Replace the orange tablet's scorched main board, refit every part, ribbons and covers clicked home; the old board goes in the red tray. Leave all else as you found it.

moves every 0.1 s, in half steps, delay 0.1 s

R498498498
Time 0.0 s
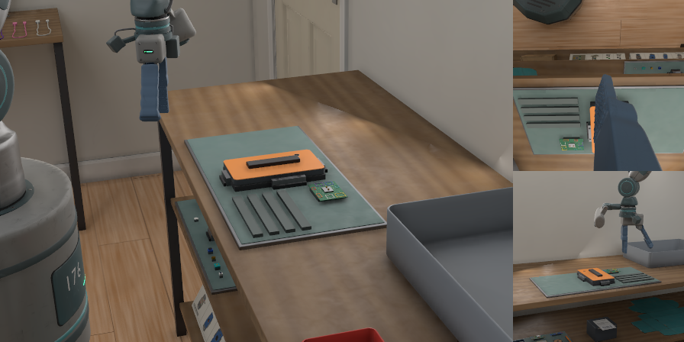C523 R451629635500600500505500600090e419494579

B499504500
B498513500
B496525500
B494537500
B491547500
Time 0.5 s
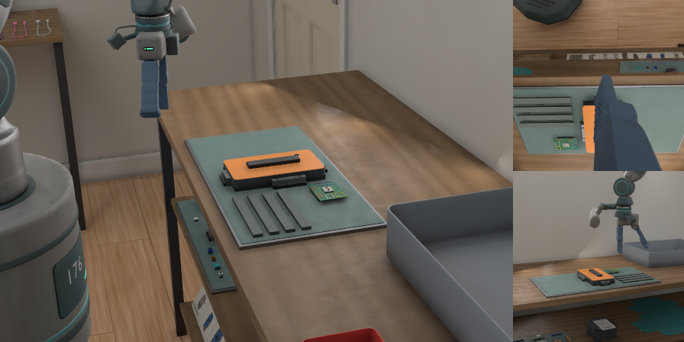C523 R450629642500600500505500600090e419494585

B490555500
B490560499
B489562499
B489561500
B490558500
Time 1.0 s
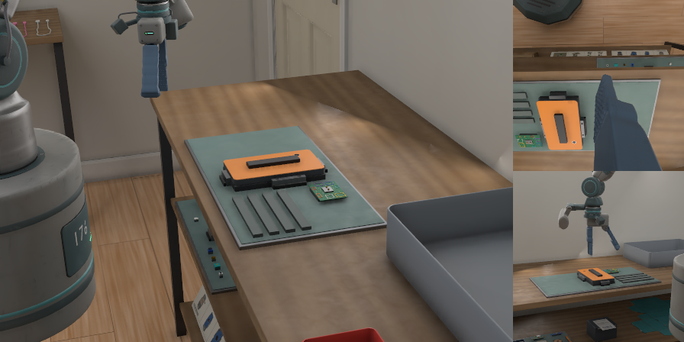C523 R446629674500600499505501600090e415495615

B491553500
B492545500
B494534500
B496522500
hold
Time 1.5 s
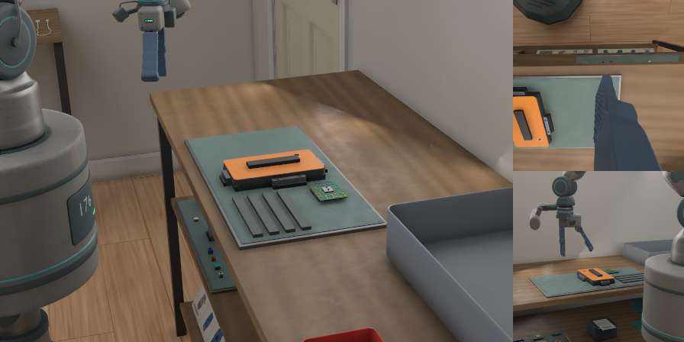C523 R443629699500600499505501600090e412494641

hold
hold
hold
hold
hold
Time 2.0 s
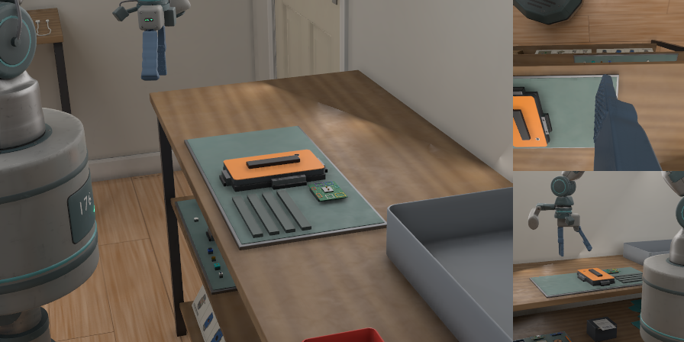C523 R443629700500600500505500600090e412494644

hold
R507502491502498500460
R520508482502496500460
R538514472504494499460
R553522462508492499460
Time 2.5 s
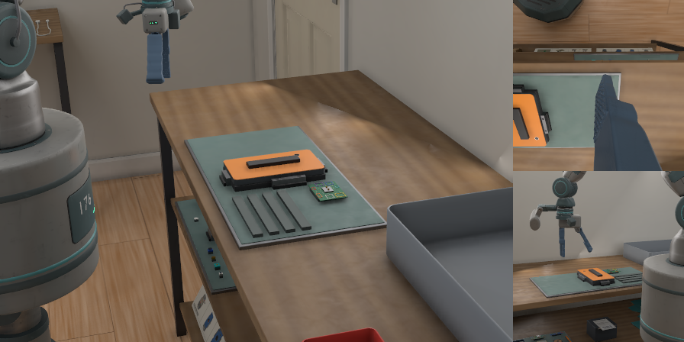C523 R446631697500600501503499600081e413495643

R566528452510490499460
R575532447510490499477
R577534445510488499500
R579534445510488499500
R580532443510488499500
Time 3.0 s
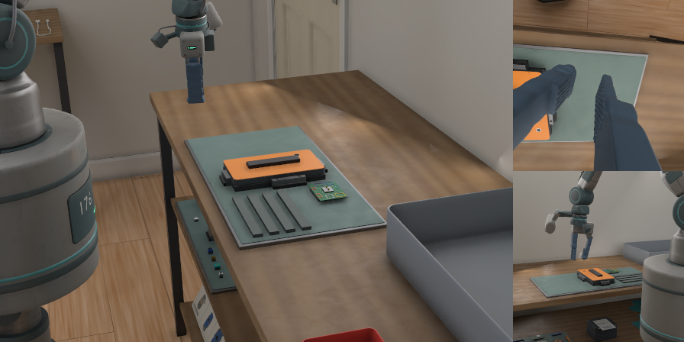C523 R464639686499600509494491599027e426497639

R580532443510488499500
R578534443508488501500
R577534445508488501500
R577532447510488499500
R571530450510488499500
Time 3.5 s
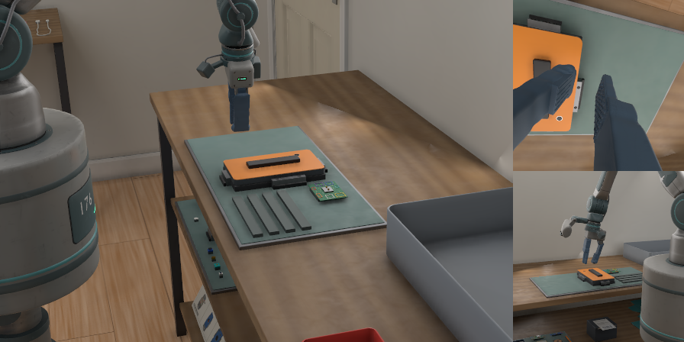C523 R486649671496598518484481597027e444505632

R560524457508490499500
R546518467506492501500
R529512477
R516506486502498500500
R507500493500498498500
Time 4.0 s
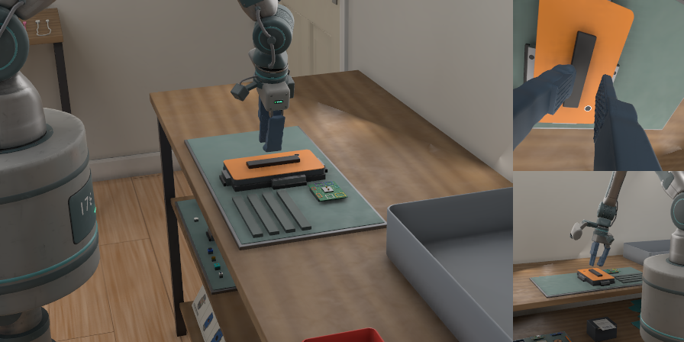C523 R501656661493597525476474594027e457514625

hold
hold
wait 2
R496496498
R496494498
hold
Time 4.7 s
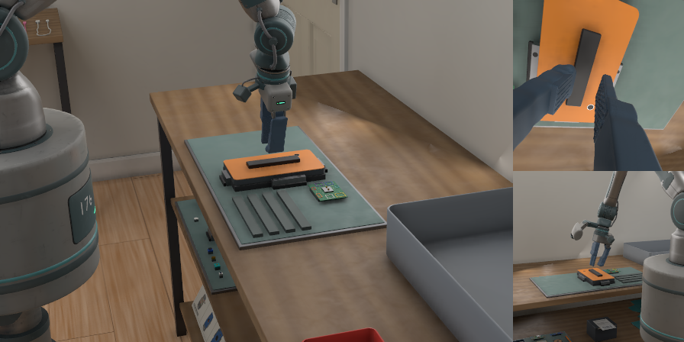C523 R502656660493597525475474593027e457514625

hold
R498498498
hold
R498500498
R499506496
R500518496
R500530496
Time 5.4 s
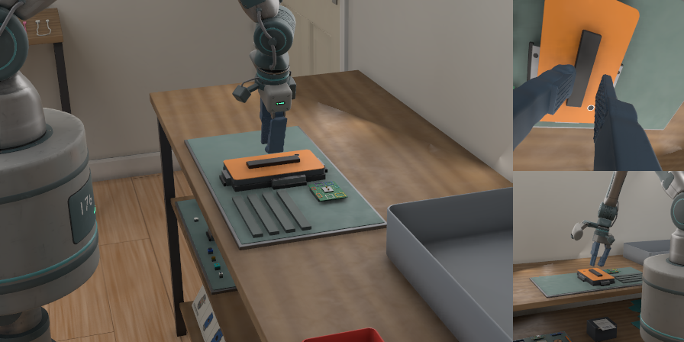C523 R502656660493597525475474593027e457514625

R500536496
R498532498
R498522498
R498510498
R499506496
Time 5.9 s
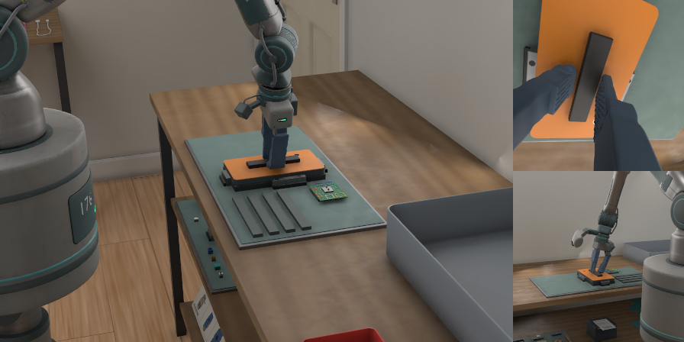C523 R502665660493597525475474593027e462520626

hold
hold
R498504498500500500490
R498504498500500500490
R498504498500500500490
R498504498500500500490
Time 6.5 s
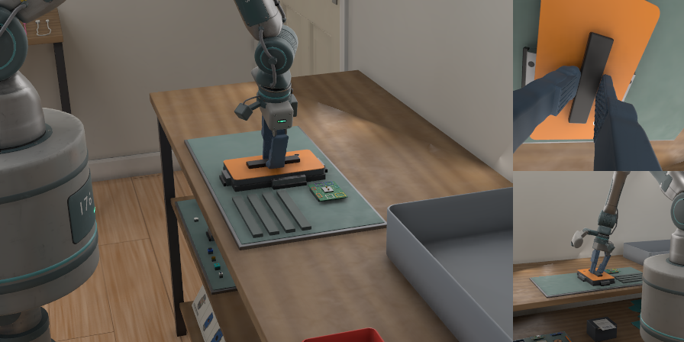C523 R502665660493597525475474593022e462520626

hold
hold
hold
hold
hold
hold
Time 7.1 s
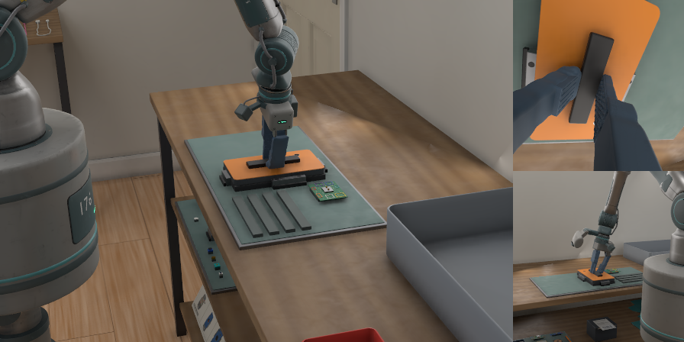C523 R502665660493596526475474593022e462520626

hold
R498500498
R498496498
R498492498
R498488498
R498482498
R498476498
R496480498
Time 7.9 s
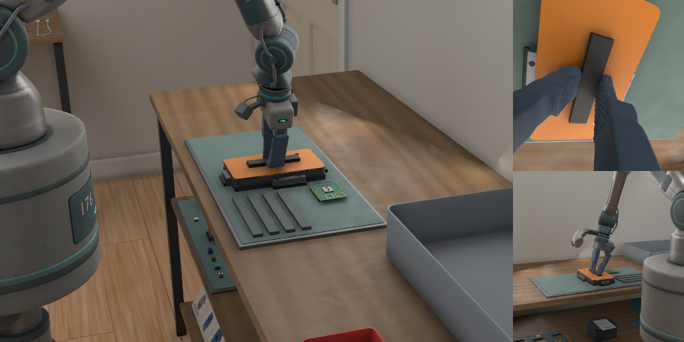C523 R503664660493597525476474593022e461519626

R498482498
R498482498
R496486501
R493492511
R491496527
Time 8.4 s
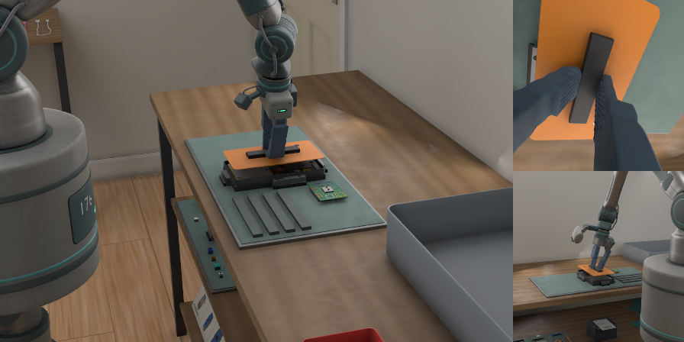C523 R502659660493597525475474593022e459516625

R486500549
R479502568502500500500
R475502586
R472502597
R469502603
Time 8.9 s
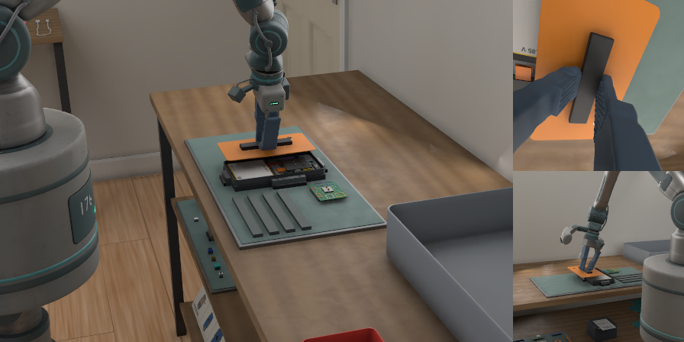C523 R499660672493597525475474593022e456518634

R469502603
R471502599
R474504592
R479516568
R487526543
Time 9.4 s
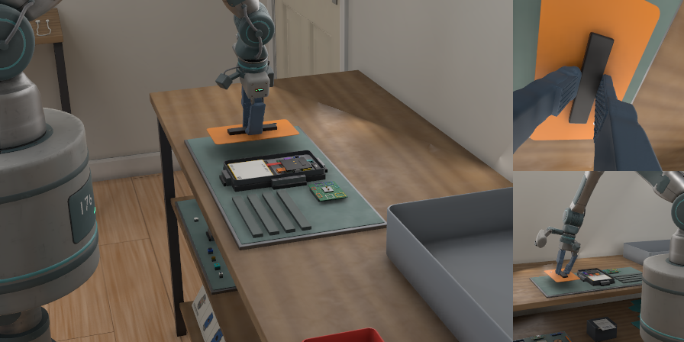C523 R492662700493597525475475593022e450524650

R494526519
R498518504
R498508498
hold
hold
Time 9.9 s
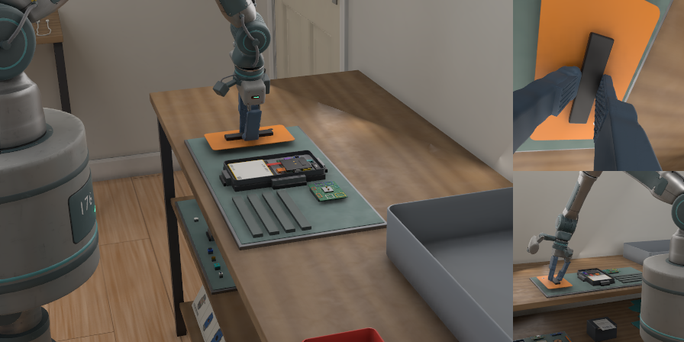C523 R489668709493596525475474593022e451529655

R496506498
R496514500
R496512500
R498504498
R498498498
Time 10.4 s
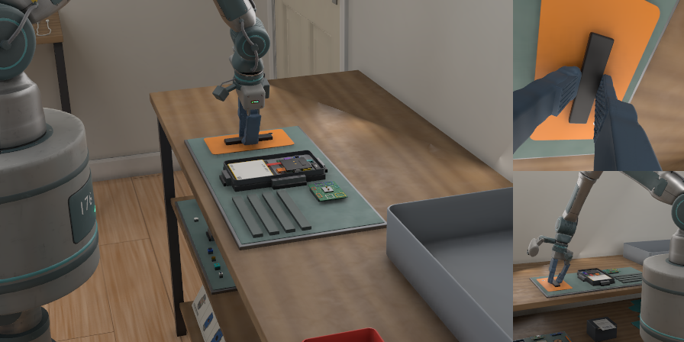C523 R489671709493597525475474593022e452531656

R498496498502500500510
R498496498500500500504
hold
hold
hold
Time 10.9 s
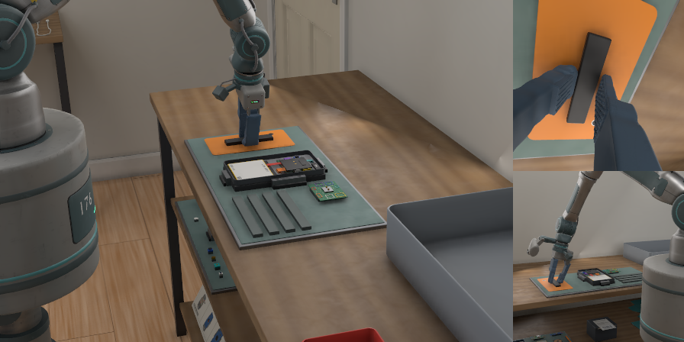C523 R489671709493596525475474593026e452531655

R498494500
R498492500
hold
hold
hold
R498484500
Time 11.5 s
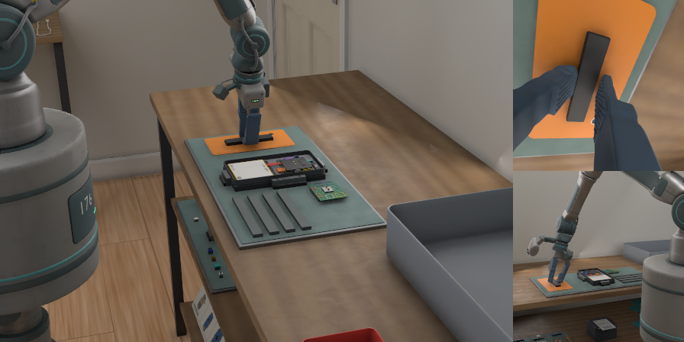C523 R489670709493596525475474593026e451531655

R500470496500502500530
R508460483500514502500
R518462468498528504500
R531474449495544505500
R542488437493558507500
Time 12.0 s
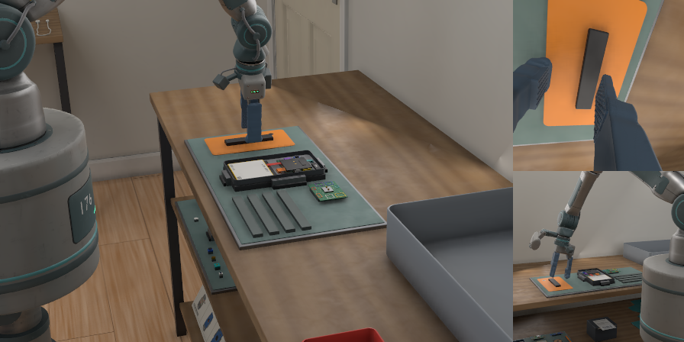C523 R491663706494597525486474596056e450525652

R545498429493566511500
R545498431495566511500
R545496431497566512500
R545496429497566510500
R545498429499566510500
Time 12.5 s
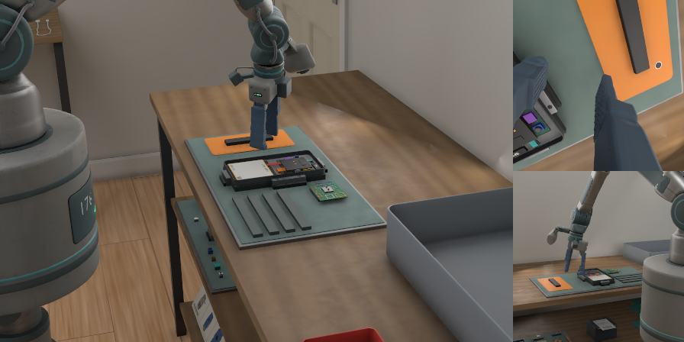C523 R503662688499597523545480587056e456523642

R545498431500564512500
R543498433503562510500
R540498436503560508500
R533498448503550508500
R525500459501538506500
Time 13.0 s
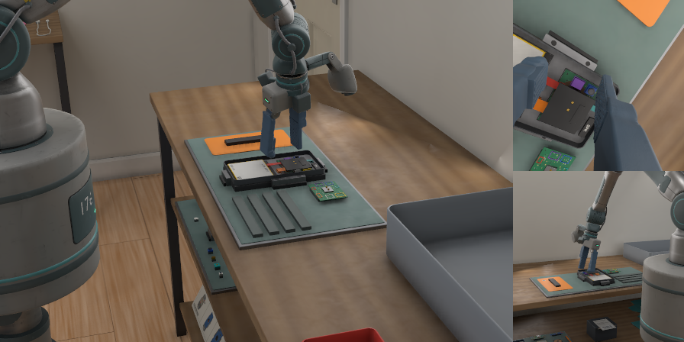C523 R515662671502597524585486550056e462523631

R515504474502524502500
R508506487500512500500
R501504494500504500500
hold
hold
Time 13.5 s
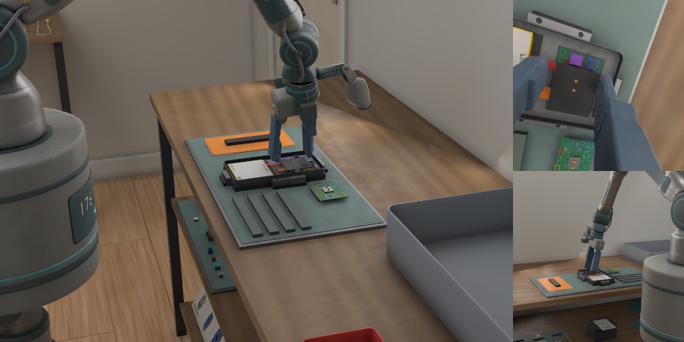C523 R520664663504597525596490526056e465524627

hold
R498500498
R500506498
R500514500
R498516500
R498510498
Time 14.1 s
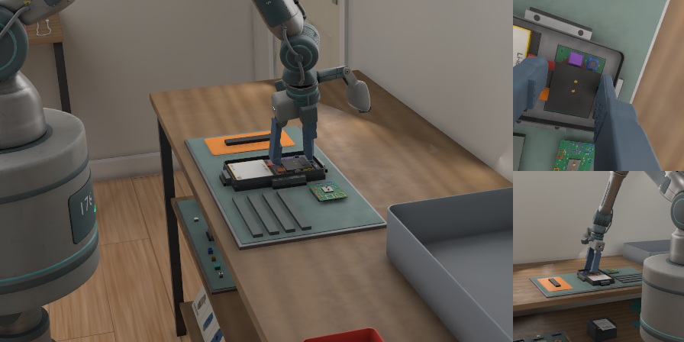C523 R520666663504597524596490526056e466526627

R498504498
hold
hold
R498502498500500500495
R498500498500500500491
hold
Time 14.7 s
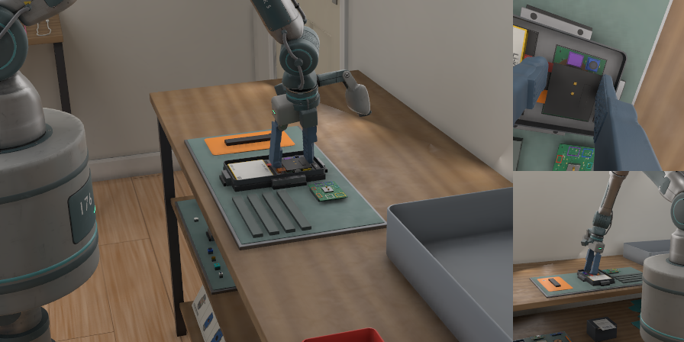C523 R520667663504597525596489526056e466527628

hold
hold
R498500498500500498494
hold
hold
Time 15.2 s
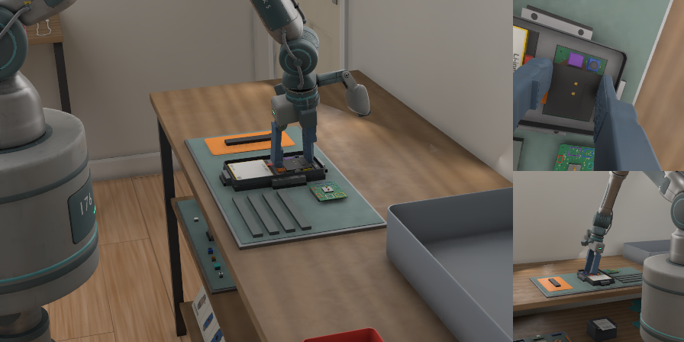C523 R520667663504597525596489525051e466527628

R498496498
R498492498
R498488498
R498484498
R498484498
R498488500
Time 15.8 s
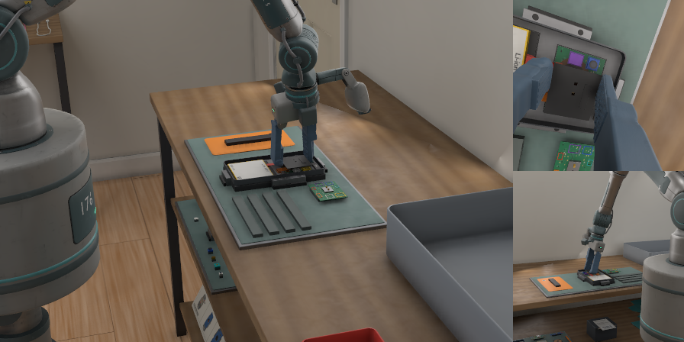C523 R520666663505597525596489526051e465525627

R498486500
R496486498
R494490485
R491496473
R488498454
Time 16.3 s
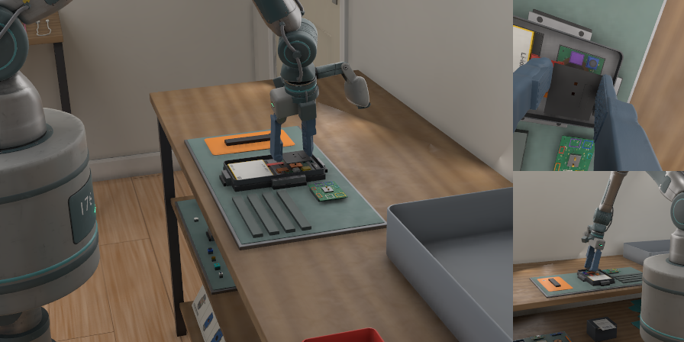C523 R520663663505597524596489526051e464523627

R484498436
R478498419
R475498408500500502500
R474498404
R472498402
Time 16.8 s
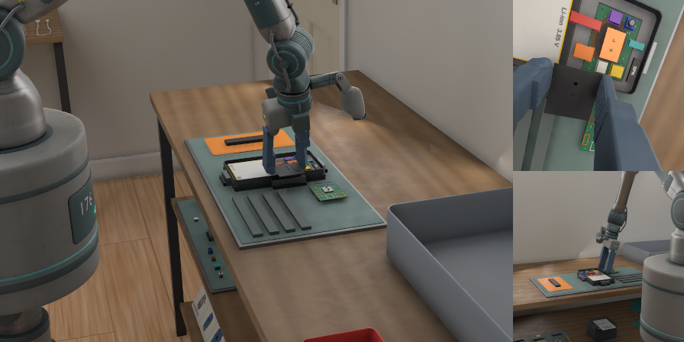C523 R516663647505597525596489526051e464519616

R472498402
R474498404
R474500404
R474500404
R473500408
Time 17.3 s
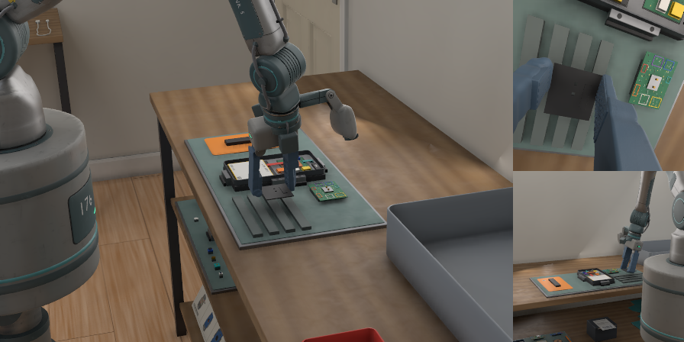C523 R509663618504597525596489526051e464515600

R476502414
R480510433
R485520456
R493522479
R497518494
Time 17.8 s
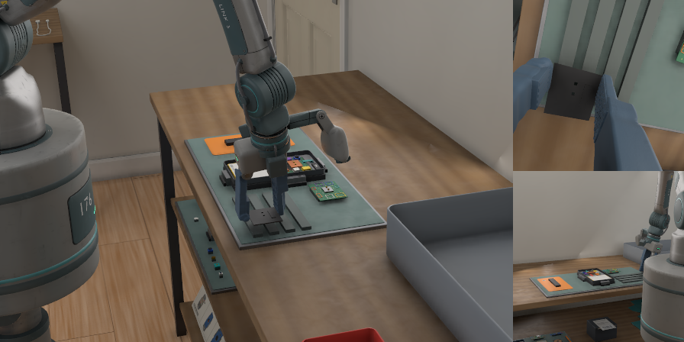C523 R503666598504597525596489526051e464516586

hold
hold
hold
hold
hold
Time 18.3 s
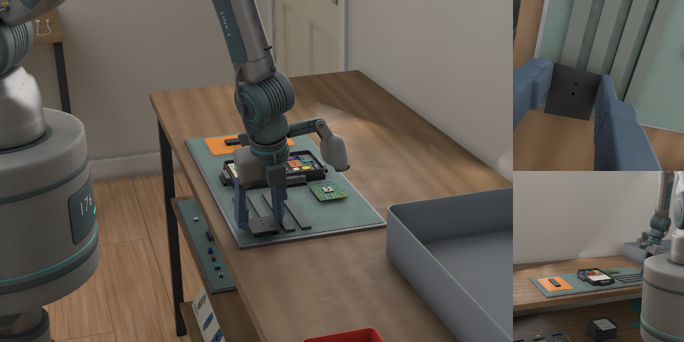C523 R503669597504597525596489526051e465518586

hold
R500500502
R500500504
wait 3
R498504500
R496512501
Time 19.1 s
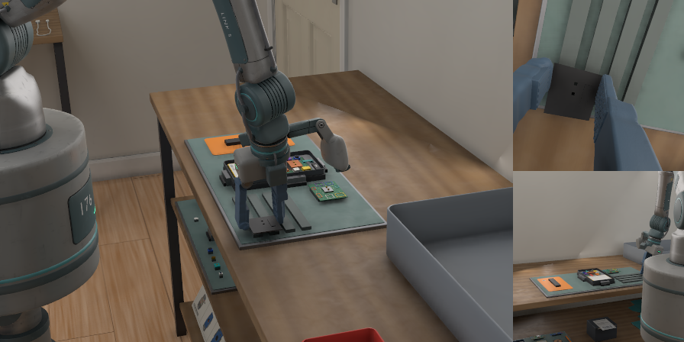C523 R503669598504597525596489526051e465518586

R496512501
R498506502498502500500
hold
R498500502500500500510
R498500500500500500503
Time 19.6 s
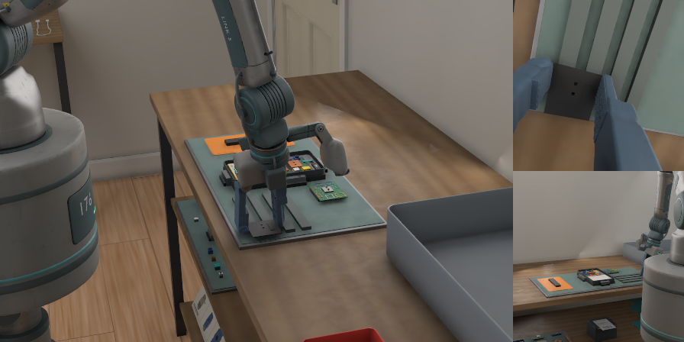C523 R503671598504597524596490525052e467519586

hold
R498496502
R498494502
hold
hold
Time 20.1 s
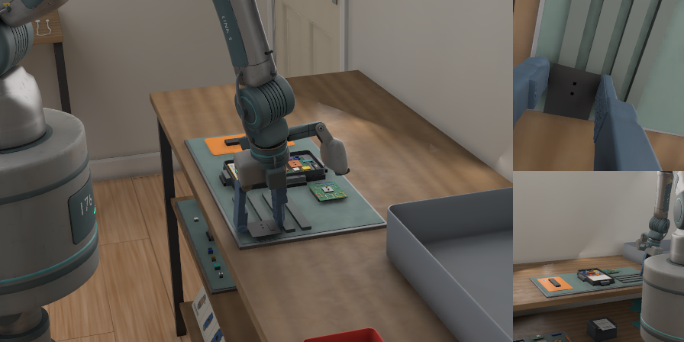C523 R503670598504597524596490525055e466519587

hold
R498484500
R498470502500498500469
R499460510498486498500
R502458518496472498500
R504470533495454495500
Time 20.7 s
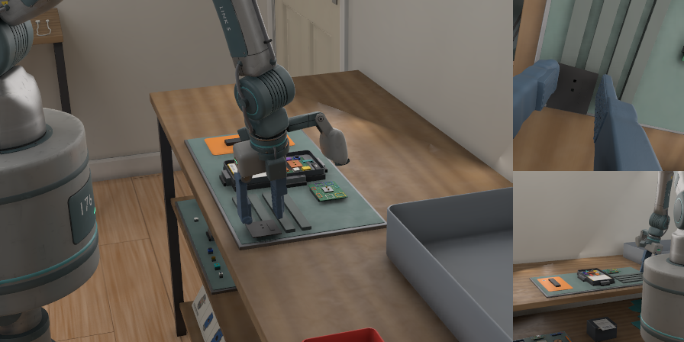C523 R503666598504597524596489527045e463515588

R505488543495440493500
R504498547495434491500
R504498547495432491500
R504498547497432490500
R504498547499432490500
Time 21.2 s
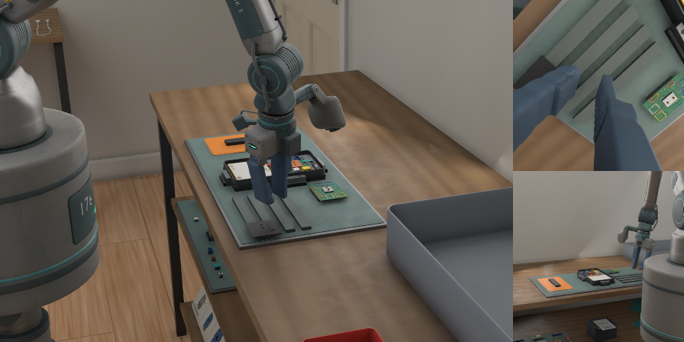C523 R505662609498598519565487575024e462514597

R504498547499434490500
R504498547501434490500
R502498547503434490500
R504498547503434490500
R504496547505434491500
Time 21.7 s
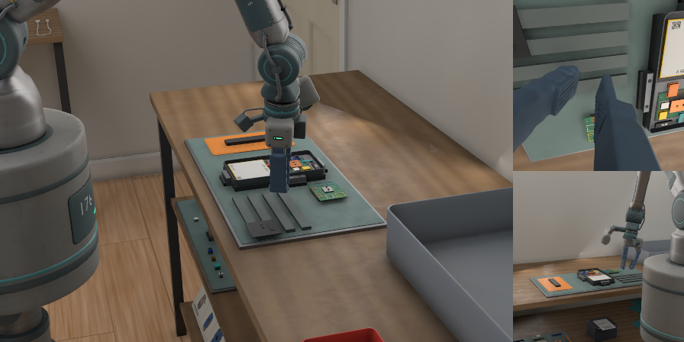C523 R506662622496599517505484599024e463515606

R504496545505434493500
R504496545507434493500
R504498545509432493500
R504498545509432495500
R504498545509434495500
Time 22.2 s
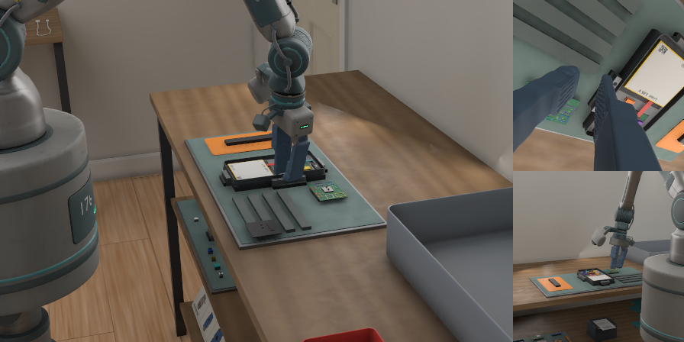C523 R508662635492598518444481581024e464518613

R504498547510434497500
R504498545510434497500
R504496545510434499500
R504496545510434501500
R503498543510436501500
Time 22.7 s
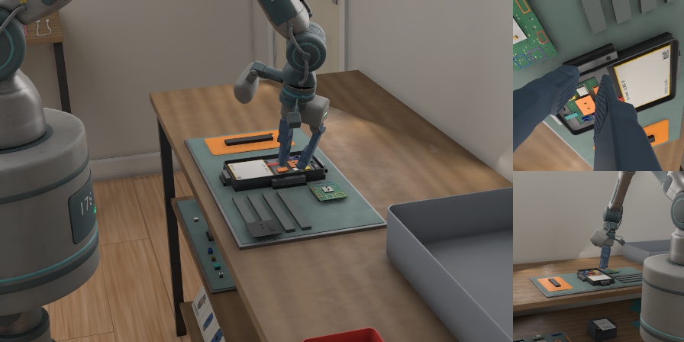C523 R510662647484597519409478536024e466523620

R503498539510440503500
R504500535508450503500
R501504526506462503500
R500508514504480500500
R500512504502492500500
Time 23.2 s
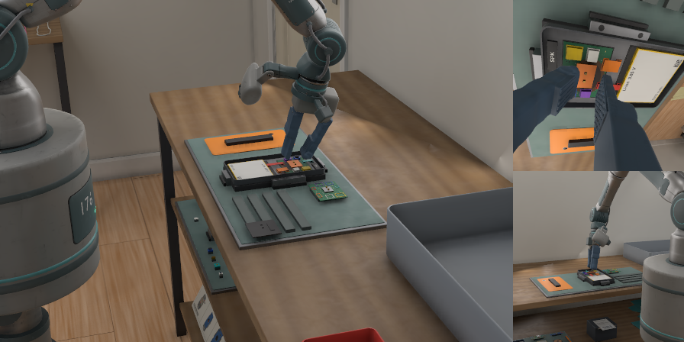C523 R511663659471595514406475479024e469531627

R498508498
hold
hold
hold
hold
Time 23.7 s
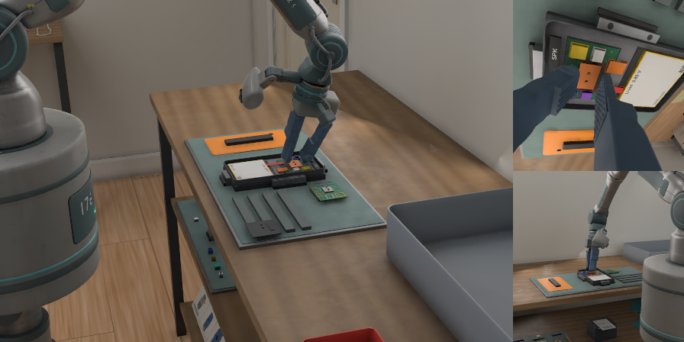C523 R511665659471595513407474475024e470533628

hold
hold
R499496496
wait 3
R496508500
R496516500
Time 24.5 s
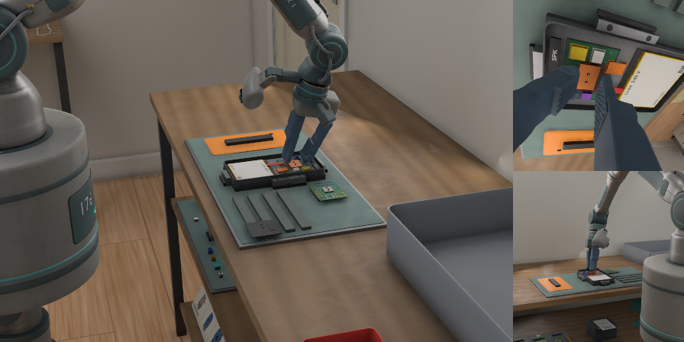C523 R512665659471595513407475475024e470533628

R498514500
R498504498
R496502498
hold
hold
R498500498
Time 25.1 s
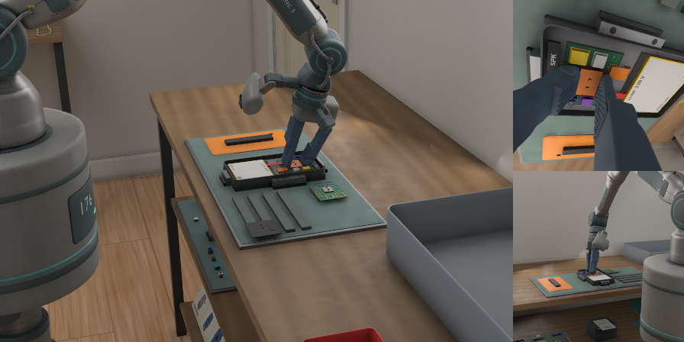C523 R511667659471595513406475475023e471535628

R500500498500500500497
hold
R500500498500500500496
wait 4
R498498498
R498496498
R498492498
R498490498
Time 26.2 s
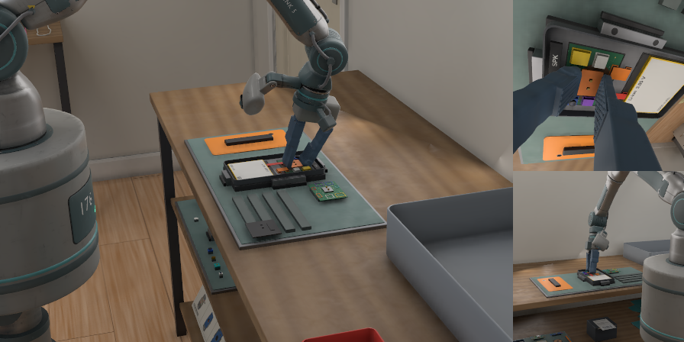C523 R512667659471595513407475475021e471535628

R498488498
R496488498
R497488490
R499488476
R500490452
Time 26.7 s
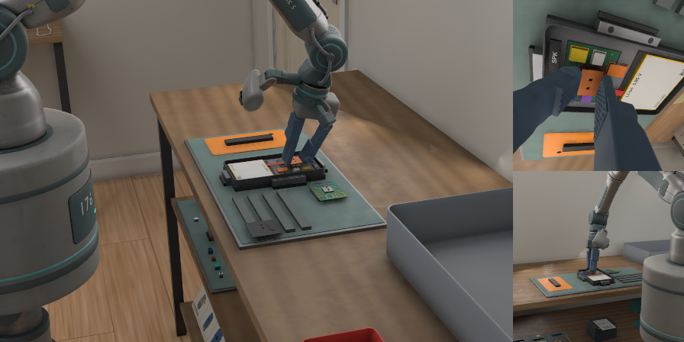C523 R512665658471595513406475475021e470533627

R501494430
R501496409
R503496398
R501498393
R501498393
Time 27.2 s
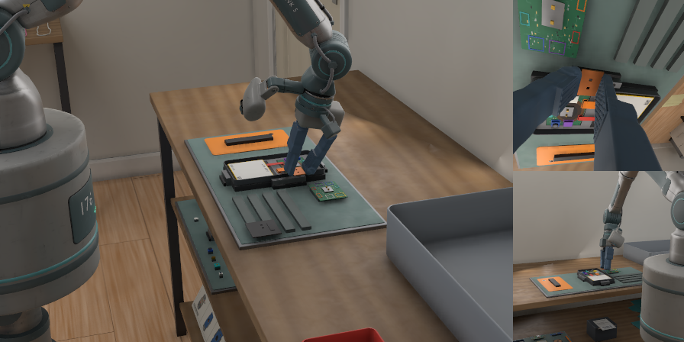C523 R512664638471595514406475475021e472530616

R501498391
R503498394
R503498396
R502498404
R499506423
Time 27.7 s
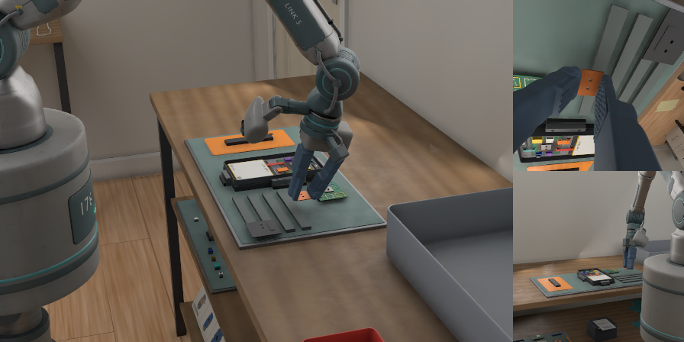C523 R513664609471595514406475475021e473528599

R499514445
R499518472
R499516492
R498510500498502500500
hold
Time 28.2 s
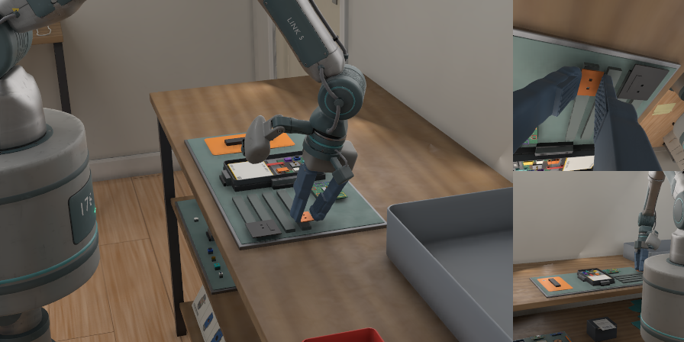C523 R514668597471595514407475475021e475531591

hold
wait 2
R500498502
R500498504
hold
hold
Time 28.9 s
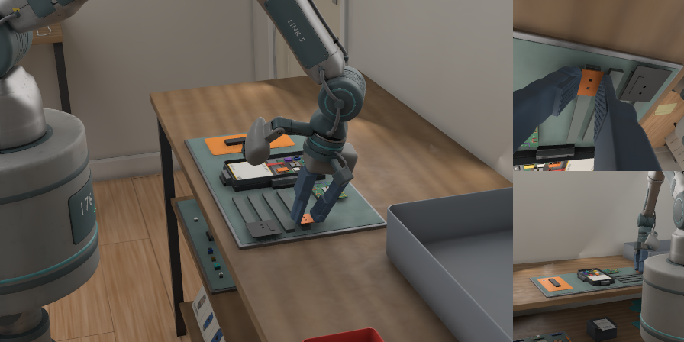C523 R514669597471595513406475476021e475532591

hold
R498502500500498500500
R498508500
R498508500
R498504500
hold
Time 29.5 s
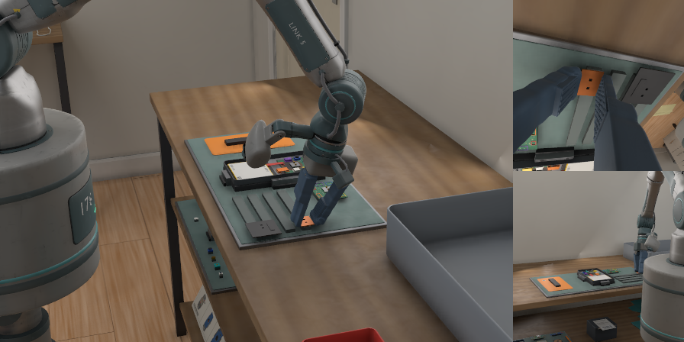C523 R514670597471595513407475475021e476533592

R496498500500500498503
hold
R498496500500500500500
R498494500
R498494500
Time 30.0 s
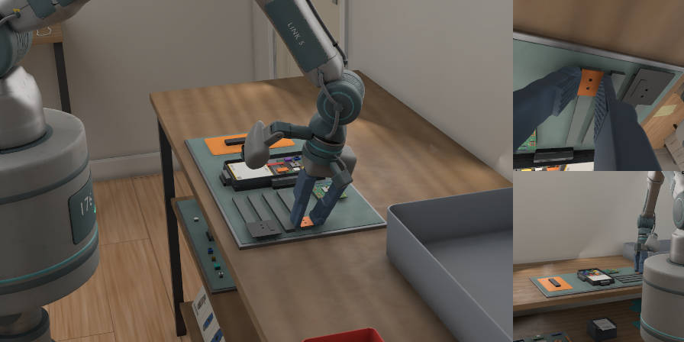C523 R514670597471595513406475475021e475533592

hold
R498496500
hold
hold
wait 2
R498486502
